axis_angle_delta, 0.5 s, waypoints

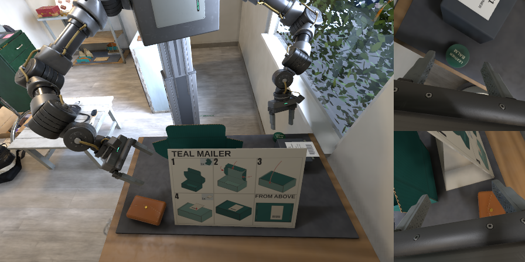R 590 -304 214, 31 63 -71, 90 -44 1, 106. L 535 311 105, 42 -3 -91, -7 -100 0, 80. Base. Camera 962 -214 731, -65 18 -74, 34 94 -7

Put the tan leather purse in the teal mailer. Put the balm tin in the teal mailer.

right position: 6.6 -5.8 -10.9; rotation: -0.45 0.32 -0.83 17.9
left position: 0.0 0.0 0.0; rotation: 0.97 0.03 -0.23 0.1
base: 0.0 0.0 0.0
